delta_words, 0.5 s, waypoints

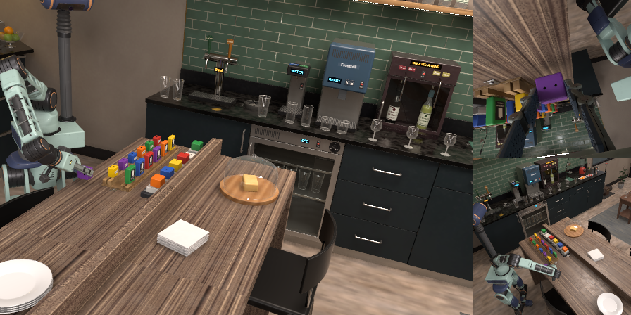R -509 782 1561, 29 59 75, -94 3 33, 47. Base. Camera 842, 5 39 92, 99 -12 0

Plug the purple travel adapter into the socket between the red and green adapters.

R right 70 up 75 away 58 tipnear 17 ccw 9 tipright 17 close 9 B500500500
